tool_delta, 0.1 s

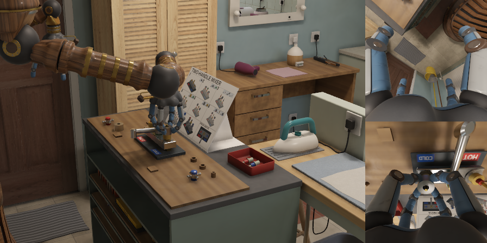R -70 761 1971, 0 100 0, 34 0 94, 38, tips 0 -29 178, 28 0 178, 0 29 178, -29 0 178. L -577 601 2294, 0 100 0, 43 0 -90, 195, tips 0 110 179, 110 0 179, 0 -110 179, -110 0 179. Base. Camera 884, 0 35 94, 100 1 0

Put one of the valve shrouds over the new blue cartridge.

R500501511500500500485t500512495i483500492m500482491r518500491 L500500500500500500500 B500500500
